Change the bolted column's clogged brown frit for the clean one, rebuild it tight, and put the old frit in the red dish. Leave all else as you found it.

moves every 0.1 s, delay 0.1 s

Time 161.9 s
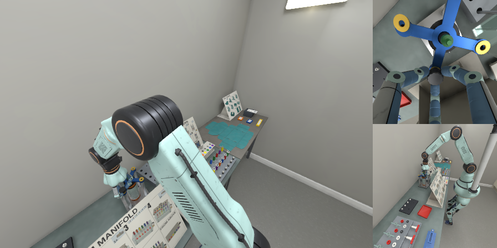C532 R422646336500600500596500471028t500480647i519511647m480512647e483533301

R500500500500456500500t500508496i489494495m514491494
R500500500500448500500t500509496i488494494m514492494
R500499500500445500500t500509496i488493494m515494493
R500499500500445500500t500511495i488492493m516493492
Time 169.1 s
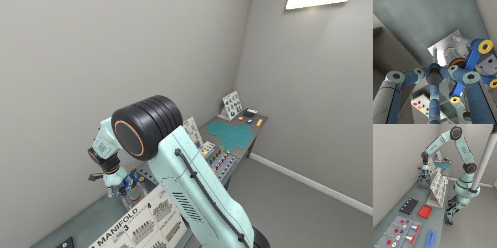C532 R423646336500600500521500598024t500480646i516509646m482510646e483533301

R500499501500445500500
R500499501500445500500
R500499501500445500500m517494492
R500499501500445500500
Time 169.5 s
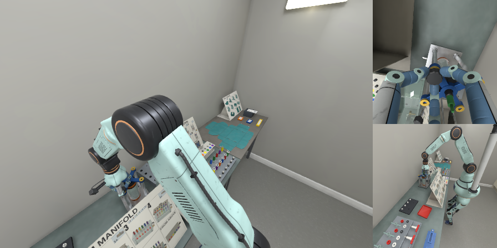C532 R423646336500600500442500582024t500480646i517509646m482509646e483533301

R500499501500445500500
R500499502500445500500
R499499502500445500500
R499499501500446500500
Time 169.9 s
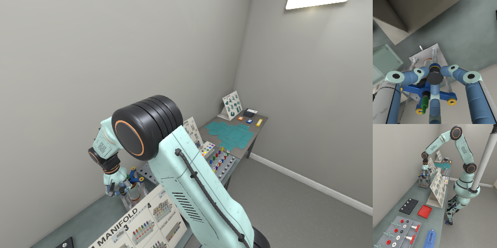C532 R423646336500600500401500512024t500480646i518509646m483510646e483533301

R499499501500445500500m515492493
R499499501500445500500
R499499501500446501500
R499499501500446501500
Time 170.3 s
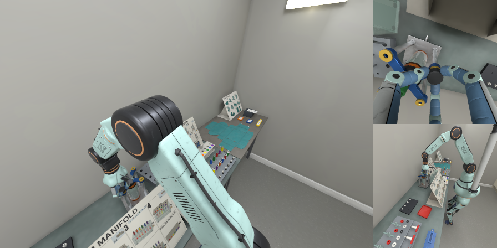C532 R423646336500600500424500435024t500480646i518509646m483510646e483533301

R499499501500446500500
R499499501500445500500
R499500501500445500500
R500500501501445500500
